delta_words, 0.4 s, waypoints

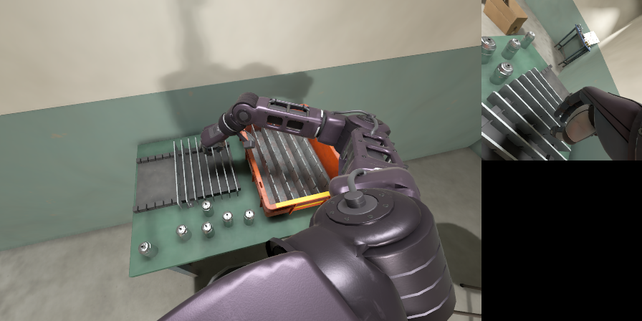R -86 506 379, -5 98 20, -98 -1 -22, 14, tips 13 26 105, 20 53 105, 5 52 105, -8 34 56, -18 32 50. Base. Head -33 56. Camera 660, 0 83 56, 100 0 0

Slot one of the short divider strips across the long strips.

R left 142 down 53 near 28 ccw 1 open 1t500500500i500500500m500500500r500500500l500500500 B500500500 E501500
